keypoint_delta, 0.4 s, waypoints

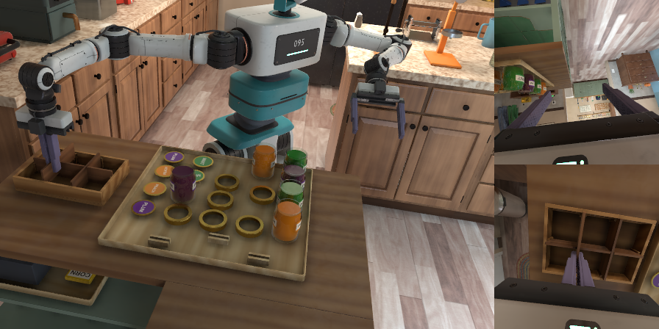R -476 678 976, 0 100 0, 98 0 -19, 4. L 443 587 1139, -8 47 -88, 100 0 -9, 128. Base. Camera 1636, 4 54 84, 100 -8 0

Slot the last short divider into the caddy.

R502510499500500501492500503 L500500499 B499500500
